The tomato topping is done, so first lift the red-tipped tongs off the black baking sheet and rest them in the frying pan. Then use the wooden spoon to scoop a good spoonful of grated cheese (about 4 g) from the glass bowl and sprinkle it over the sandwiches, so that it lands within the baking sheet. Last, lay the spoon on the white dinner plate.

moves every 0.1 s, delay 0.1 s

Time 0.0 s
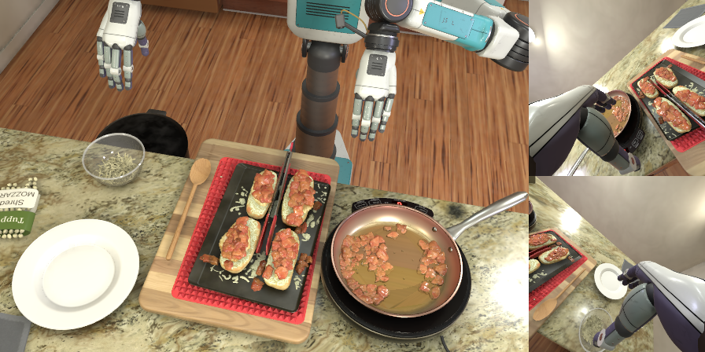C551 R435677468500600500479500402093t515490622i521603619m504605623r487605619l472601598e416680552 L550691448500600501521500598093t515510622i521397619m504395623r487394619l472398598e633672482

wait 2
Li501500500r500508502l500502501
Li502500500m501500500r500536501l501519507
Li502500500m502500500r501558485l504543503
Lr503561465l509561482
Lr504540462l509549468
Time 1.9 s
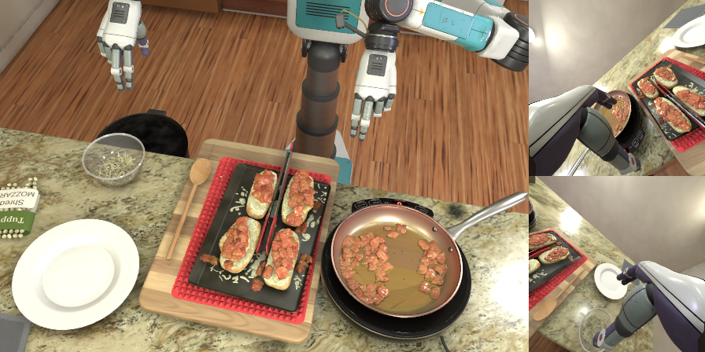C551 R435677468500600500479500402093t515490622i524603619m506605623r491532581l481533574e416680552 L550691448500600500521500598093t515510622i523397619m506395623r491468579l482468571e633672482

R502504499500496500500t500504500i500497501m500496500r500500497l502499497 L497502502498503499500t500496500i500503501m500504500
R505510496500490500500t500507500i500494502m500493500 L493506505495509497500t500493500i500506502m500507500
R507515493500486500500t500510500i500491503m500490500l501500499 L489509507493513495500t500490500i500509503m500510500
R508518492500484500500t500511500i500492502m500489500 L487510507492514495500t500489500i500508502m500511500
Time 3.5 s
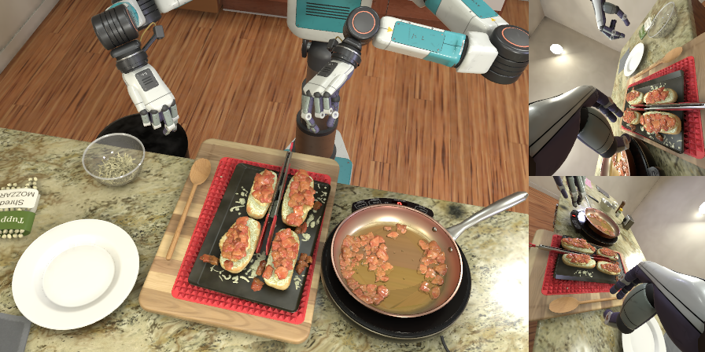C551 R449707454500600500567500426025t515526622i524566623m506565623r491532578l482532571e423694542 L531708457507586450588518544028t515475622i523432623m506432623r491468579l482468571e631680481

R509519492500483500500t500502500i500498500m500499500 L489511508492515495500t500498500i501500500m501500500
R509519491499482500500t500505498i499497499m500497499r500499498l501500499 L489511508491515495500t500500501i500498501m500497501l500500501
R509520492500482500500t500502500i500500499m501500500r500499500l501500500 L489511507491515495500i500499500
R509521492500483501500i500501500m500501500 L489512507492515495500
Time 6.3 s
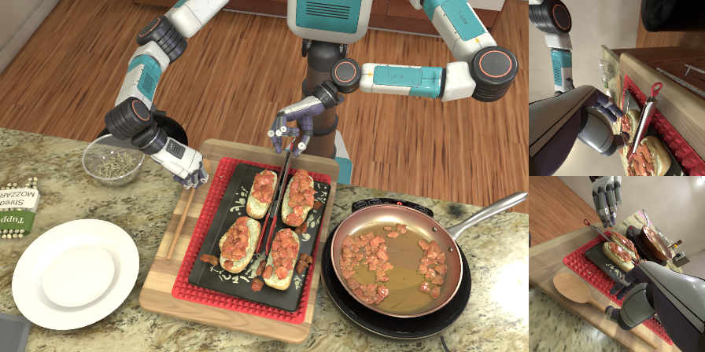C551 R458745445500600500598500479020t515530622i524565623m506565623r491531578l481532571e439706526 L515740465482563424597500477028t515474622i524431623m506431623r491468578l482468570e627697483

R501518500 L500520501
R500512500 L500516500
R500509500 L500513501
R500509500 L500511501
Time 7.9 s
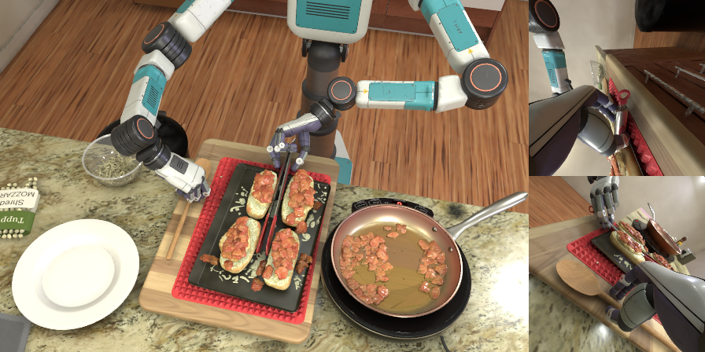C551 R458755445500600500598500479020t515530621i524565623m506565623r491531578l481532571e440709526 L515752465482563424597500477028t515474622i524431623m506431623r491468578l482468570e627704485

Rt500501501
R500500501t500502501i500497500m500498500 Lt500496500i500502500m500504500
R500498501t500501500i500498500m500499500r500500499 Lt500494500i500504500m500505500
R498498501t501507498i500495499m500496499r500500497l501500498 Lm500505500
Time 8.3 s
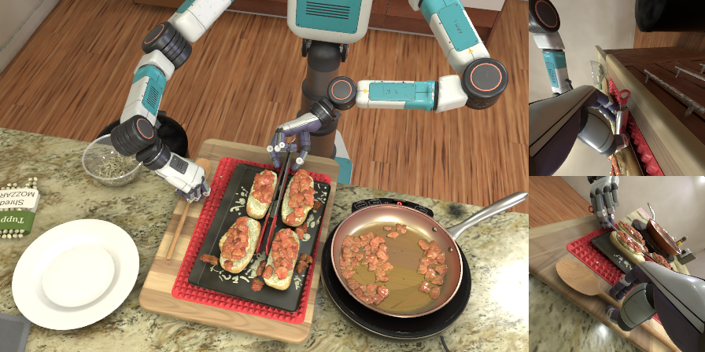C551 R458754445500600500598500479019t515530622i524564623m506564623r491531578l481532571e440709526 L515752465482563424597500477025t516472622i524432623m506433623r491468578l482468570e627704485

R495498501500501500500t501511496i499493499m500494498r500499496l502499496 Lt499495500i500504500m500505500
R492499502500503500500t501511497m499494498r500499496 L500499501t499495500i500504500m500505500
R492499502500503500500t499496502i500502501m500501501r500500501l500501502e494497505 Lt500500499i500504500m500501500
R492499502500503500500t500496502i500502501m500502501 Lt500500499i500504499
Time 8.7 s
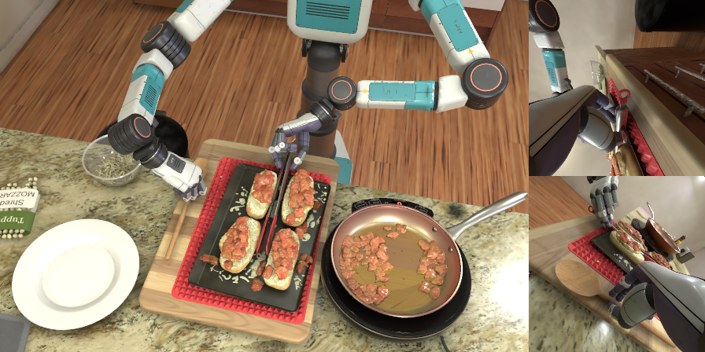C551 R456754446500600500597500476006t516538620i523559622m506560621r492530575l482531567e439708527 L515751465482563424597500477016t515468623i524437623m506437624r491468578l482468570e627704485

R491499503500503500500t500501500i500499500m500499500r500500499l500501501 Lt500496499i499500500m500503499
R492499503499502499500t500498500i500502500m500501500r500501501l500501502 Lt501490497i499501500m500506498r500501498l501500499
R493500502499501498500 Lt501485495i499503499m500508497r500501496l501501496
R496501500499500496500t499497501 Lt501486495i499506499l502501496
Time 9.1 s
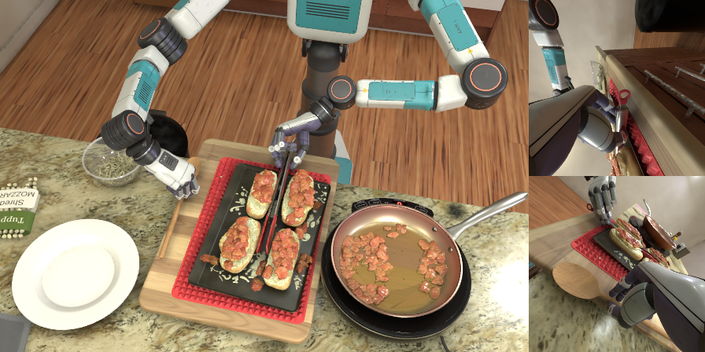C551 R452754447501600500596499473011t515535621i523561623m506561622r492531577l482532570e437708530 L515751466482563424597500476015t515467622i523437623m506438623r491469578l482468570e627704485

R498501500498498492500 Lm500508497r500501496l502501496
R499501500497496490500t500499501 Lr500501496l502500496
R498501501497495489500 Lr500501496l501501496
R498501502498496490500 Lm499508497r500501496l501501496
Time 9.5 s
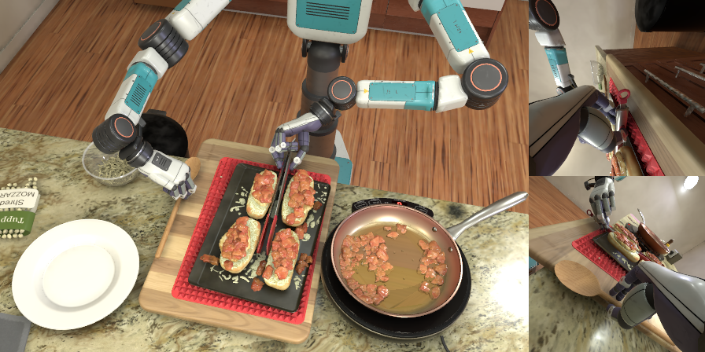C551 R451755447514599497596486477015t515533622i523563623m506562622r491532578l481533571e439709527 L515751465482563424597500477014t515467622i523438623m507438623r491470573l484469564e627704485

R499501501498496491500 Lr500501496l501501496
R499501501498497494500
R500500500499499497500 Lr500501496
hold
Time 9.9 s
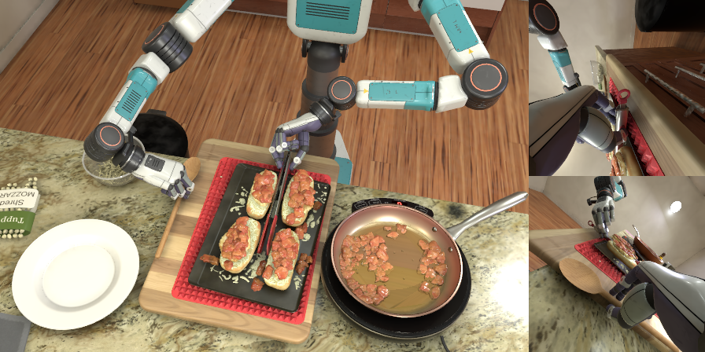C551 R451755447525597495595474482015t515532622i523563623m506562622r491532578l481533571e441708524 L515752465482563424597500477014t515467622i523438623m506438623r492471570l484470559e627704485

R500499500 Lr500501496l500499499
hold
hold
Li500504499r500500497l500499499
L501499501
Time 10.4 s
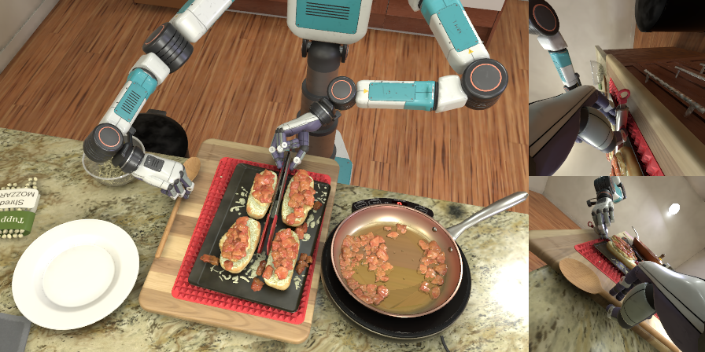C551 R451755447526596495595474482015t515532622i523563623m506562622r491532578l481533571e441708524 L515751466482563424597500477014t515467622i523438623m506438623r492472566l483469557e627704485

hold
hold
Lt500488496r500499498
hold
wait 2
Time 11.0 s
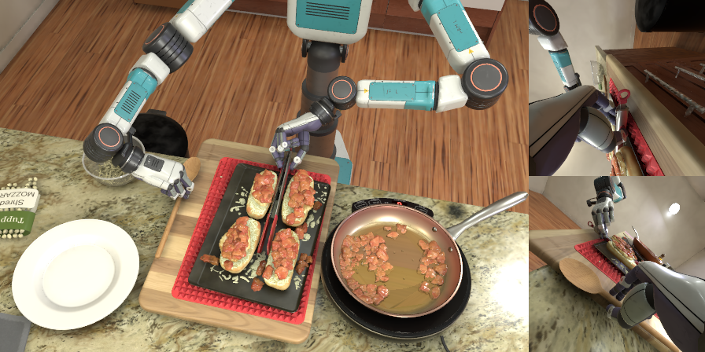C551 R451755447526596495595474482015t515532622i523563623m506562622r491532578l481533571e441708524 L515751466482563424597500477014t515467622i524438623m506438623r492471564l483469556e627704485

hold
hold
hold
hold
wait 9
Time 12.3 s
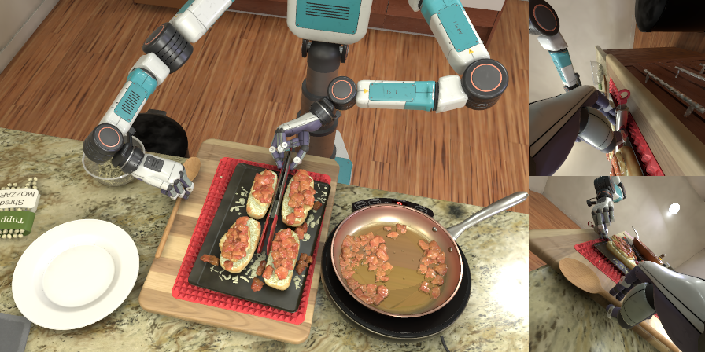C551 R451755446526596495595474482015t515532622i523563623m506562622r491532578l481533571e441708524 L515751466482563424597500477014t515467622i524438623m506438623r492471564l483469556e627704485

hold
hold
hold
hold
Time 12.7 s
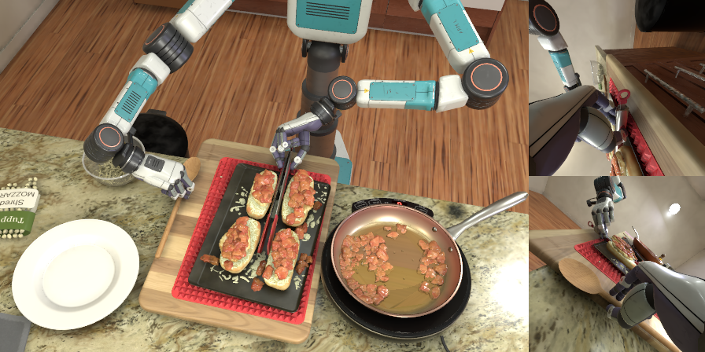C551 R451755447526596495595474482015t515532622i523563623m506562622r491532578l481533571e442708524 L515751466482563424597500477014t515467622i524438623m506438623r492471564l483469556e627704485

hold
hold
L500486499506501498500
R500499501 L500473497511501497500e497460485
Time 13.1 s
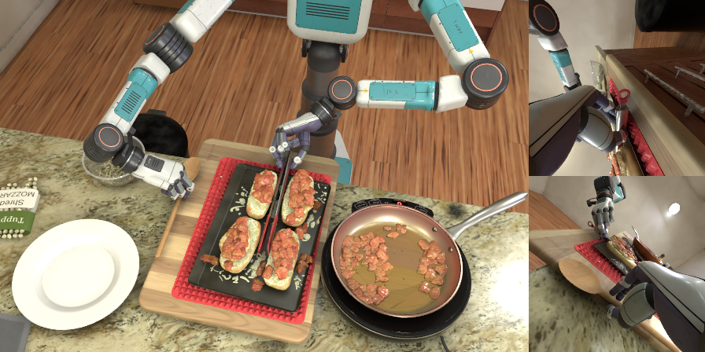C551 R451755447526596495595474482015t515532622i523563623m506562622r491532578l481533571e441708524 L515749466482566427597500476014t515467622i524438623m506438623r492471564l483469556e627701484

L499465494514500496500e496450484
L499463492517500496500
L498461490517500496500
L497462488517500496500
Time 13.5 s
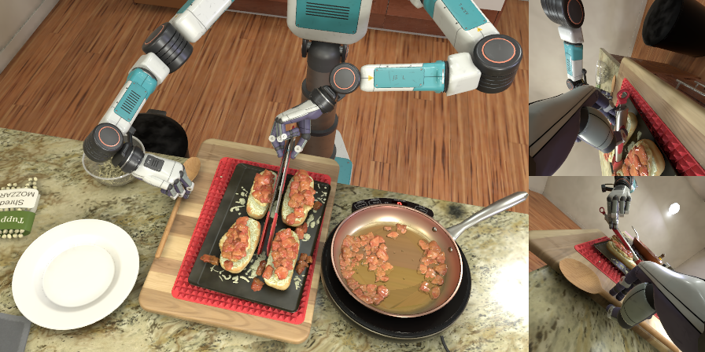C551 R451755447526596495595474482015t515532622i523563623m506562622r491532578l481533571e441708524 L515734462486582444597500476014t515467622i524438623m506438623r492471564l483469556e625679478

L496463486518500496500
L496464484518500496500
L495466482517500496500
L495467480517500496500
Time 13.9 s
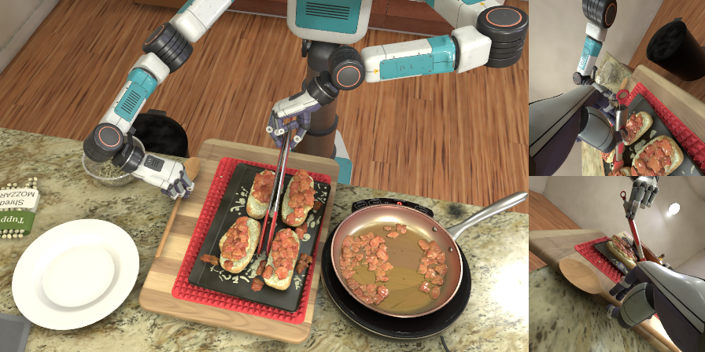C551 R451755447526596495595474482015t515532622i523563623m506562622r491532578l481533571e441708524 L513719455492594468597500476014t515467622i524438623m506438623r492471564l483469556e620663477

L494469478517500496500
R500499501 L494470477517500496500
L493472474517500496500
L493475471517499496500
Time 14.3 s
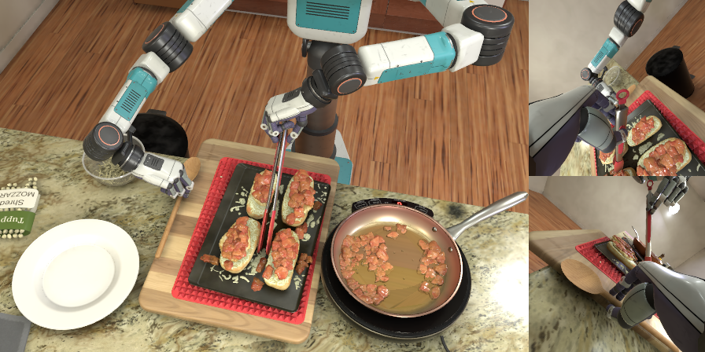C551 R451755447526596495595474482015t515532622i523563623m506562622r491532578l481533571e441708525 L510705446498600494597501475014t515467622i524438623m506438623r492471564l483469556e607663474

L494479472516499496500
L494482473514500496500
L495481477511499497500m499509496
L496479482509498497500
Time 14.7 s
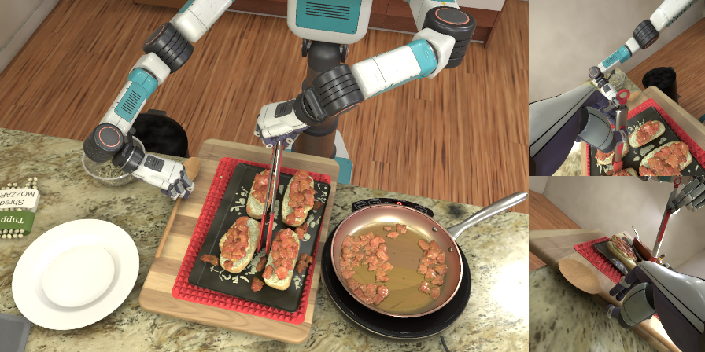C551 R451755447526597495595474482015t515532622i523563623m506562622r491532578l481533571e442708524 L508697435503599516597501476014t515467622i524438623m506438623r492471564l483469556e587662473

R500499502 L497476486507498498500
L499470494504497499500
L501465499500494499500
R501499500 L502463501499489499500e514477503
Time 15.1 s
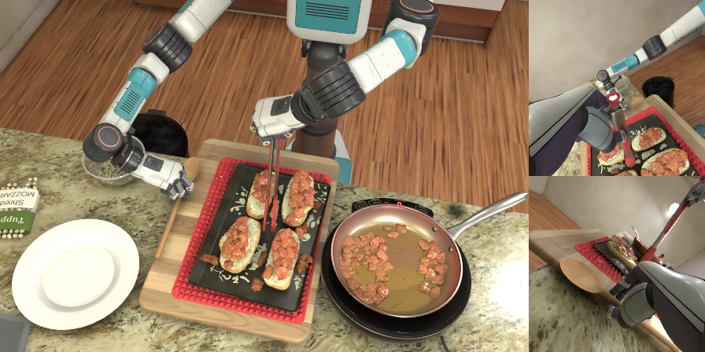C551 R451755447526596495595474482015t515532622i523563623m506562622r491532578l481533571e441708525 L507684432504597524598501481014t515467622i524438623m505438623r492471564l483469556e574656476

L503464501499485500500
L502469501500485500500
L500477501500488500500
L500487500
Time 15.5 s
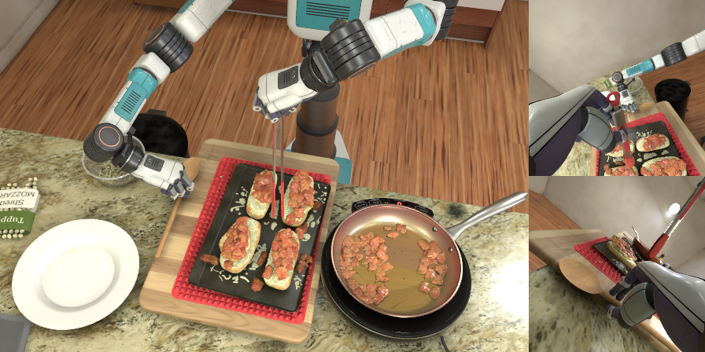C551 R451755447526596495595474482015t515532622i523563623m506562622r491532578l481533571e441708524 L507671432499597524600500502014t515467622i524438623m505438623r492471564l483469556e582648477

L501496500500498501500
hold
hold
Rt500503500i500498500 L509495493500495500500
